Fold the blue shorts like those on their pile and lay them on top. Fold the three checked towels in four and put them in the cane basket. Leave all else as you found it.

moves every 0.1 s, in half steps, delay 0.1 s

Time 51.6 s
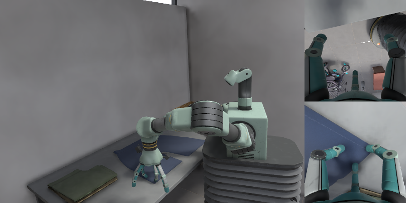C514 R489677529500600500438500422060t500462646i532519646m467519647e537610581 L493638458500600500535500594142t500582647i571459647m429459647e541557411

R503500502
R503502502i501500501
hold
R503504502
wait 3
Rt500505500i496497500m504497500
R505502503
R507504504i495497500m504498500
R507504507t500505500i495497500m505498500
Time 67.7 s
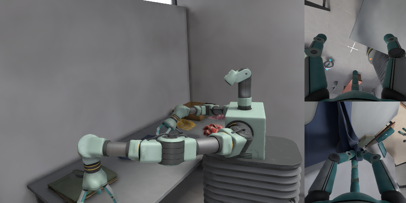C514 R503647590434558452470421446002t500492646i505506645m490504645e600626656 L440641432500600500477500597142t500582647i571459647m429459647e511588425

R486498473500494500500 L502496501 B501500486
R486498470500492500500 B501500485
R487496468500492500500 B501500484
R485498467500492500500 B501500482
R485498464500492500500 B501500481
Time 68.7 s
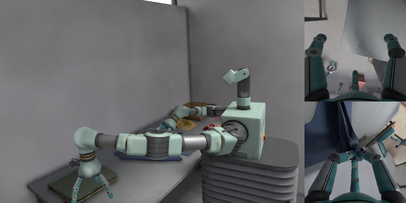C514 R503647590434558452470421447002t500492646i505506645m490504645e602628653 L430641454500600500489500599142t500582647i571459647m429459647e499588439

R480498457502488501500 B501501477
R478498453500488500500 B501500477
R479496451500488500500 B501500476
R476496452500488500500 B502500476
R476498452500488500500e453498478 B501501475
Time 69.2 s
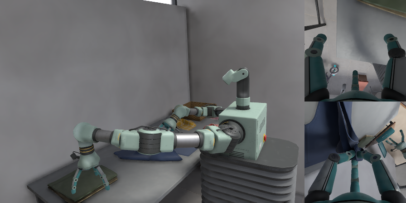C514 R503647591434558452470421446002t500492646i505506645m490504645e603628650 L425641470500600500497500600142t500582647i571459647m429459647e492588449

R475498449499488502500e453496478 B502501475
R476498447499488502500e453496478 B501500474
R476496447499488502500e453496478 B502500474
R475496449502486501500e449498475 B501500473
R475496449502486501500 B502501473
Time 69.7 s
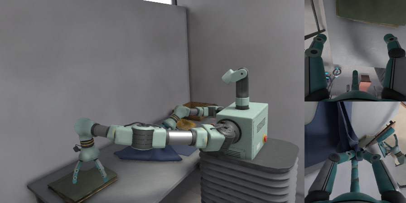C514 R503647591434557452470421447002t500492646i505506645m490504645e605627648 L420641488500600500506500600142t500582647i571459647m429459647e486588461

R475498446500486500500 B501501473
R474496444500486500500 B502501473
R474496444500486500500 B502500472
R473496445500486500500 B502500472
R475498446499488502500 B501500472
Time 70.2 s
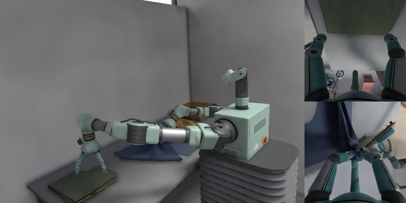C514 R503647591434558452470421446002t500492646i505506645m490504645e606627644 L417641507500600500516500599142t500582647i571459647m429459647e480588474

R474496444499488502500 B501501473
R475496442499486502500 B502501473
R472496443500486500500 B502500473
R473498445500486500500 B502500472
R475498446502486501500 B501500472
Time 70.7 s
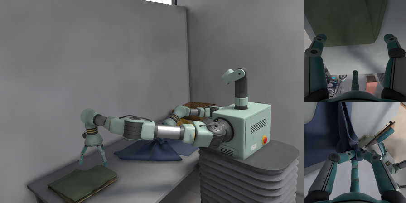C514 R502647590434558451470421446002t500492646i505506645m490504645e607627640 L416641526500600500525500597142t500582647i571459647m429459647e476588487

R477496446502486501500 B502501472
R474496444500486500500 B502500473
R473496445500488500500 B502501474
R472498447500488500500 B501500474
R476496447500488500500 B501501474
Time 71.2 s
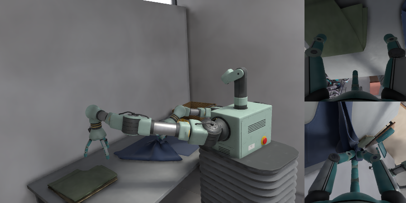C514 R502647591434558452470421446002t500492646i505506645m490504645e608627636 L417641545500600500534500594142t500582647i571459647m429459647e472588501

R476496447499488502500 B501500474
R478496448499488502500 B502500475
R476498447500488500500 B502500475
R479498451500488500500 B502501476
R479498451500488500500 B501501476
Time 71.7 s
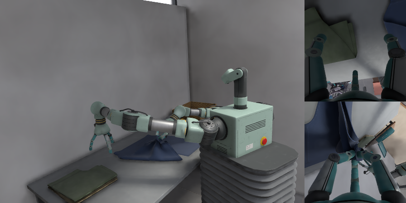C514 R502647591434558452470421446002t500492646i505506645m491504645e609626632 L419641563500600500542500591142t500582647i571459647m429459647e471588514

R479496451502488501500 B501500477
R479496454502488501500 B501500478
R481496455502490501500 B501500478
R480496457500490500500 B501500479
R480496457500490500500 B501500480
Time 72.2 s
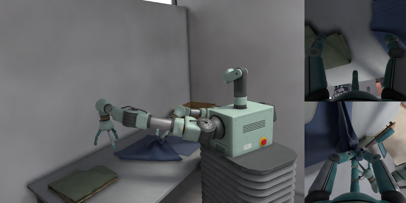C514 R503647590434558452470421446002t500492646i505506645m491504645e610626628 L423641578500600500549500587142t500582647i571459647m429459647e470588525

R482496458499490502500 B501501481
R484496462499490502500 B501501481
R484496462499492502500 B501500482
R483496466500492500500 B501500483
R485496467500492500500 B501500484
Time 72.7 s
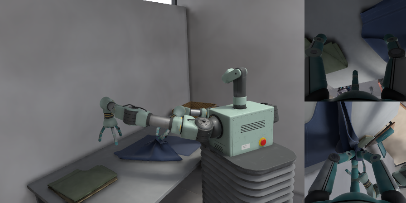C514 R502647590434557451471421446002t500492646i505506645m491504645e610626625 L426641590500600500554500584142t500582647i571459647m429459647e470588534

R487496468500492500500 B501501485
R487498468500492500500 B501500486
R489498472500494500500 B501500487
R491498473502494501500 B501500488
R493496477 B501500489
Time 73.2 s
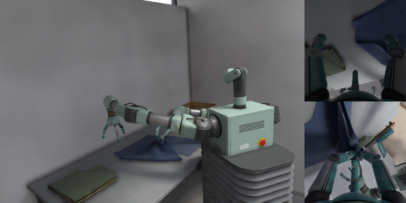C514 R502647590435558451471421446002t500492646i505506645m491504645e610625623 L429641599500600500558500581142t500582647i571459647m429459647e471588541

R490496478500496500500 B501500489
R491496480500496500500 B500500490
R493496481500496500500 B500501492
R494496482500496500500 B500500493
R498496485500496500500 B501500494
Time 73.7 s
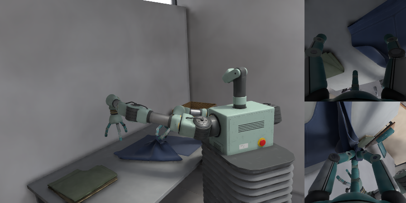C514 R502647590434558451471421446002t500492646i505506645m491504645e610625621 L432641605500600500561500579142t500582647i571459647m429459647e471588546

R497498489 B500500495
R501496491 B500500497
R498498492 B500500498
hold
hold
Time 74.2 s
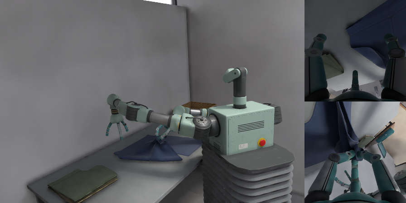C514 R502647589435558451471421446002t500492646i505506645m491504645e610624620 L433641607500600500562500579142t500582647i571459647m429459647e472588548

hold
R504496498
hold
hold
hold
hold
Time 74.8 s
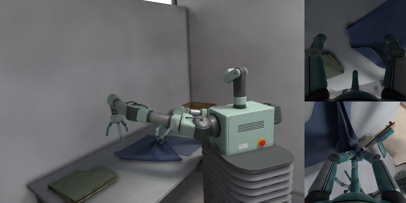C514 R502647589435558451470421446002t500492646i505506645m491504645e610625620 L433641607500600500562500579142t500582647i571459647m429459647e472588548

hold
Lt500499500i499500500m501500500
L504498498t500491500i492505500m508505500
L504502498t500488500i490506500m510506500
L504504498t500489500i490506500m510506500
L504508498t500492500i491505500m509505500
L503510499t500494500i490505500m510506500
L503514499t500495500i490505500m510505500
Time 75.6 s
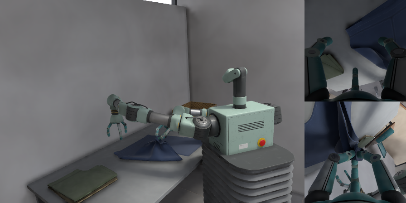C514 R502647589435558451470421446002t500492646i505507645m491504645e610624620 L433642607500600500562500579116t500567647i557467647m443467647e471588548

L503518499t500495500i491506500m509505500
L503520499t500493500i491506500m510506500
L501520498t500492500i490506500m510506500
L501522498t500492500i490506500m510506500
L501522498t500492500i490506500m510506500
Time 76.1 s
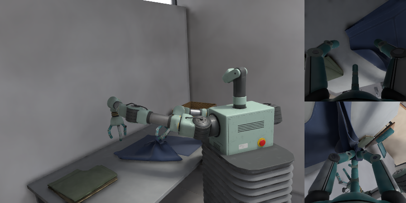C514 R502647589435558451470421446002t500492646i505507645m491504645e610624620 L432647608500600500562500579086t500556647i542476647m458476647e471591548

L503522499t500492500i489506500m510506500
L502522501t500492500i489506500m511506500
L502522501t500489500i495503500m505503500
L502522501t500488500i495503500m505503500
L503522499t500487500
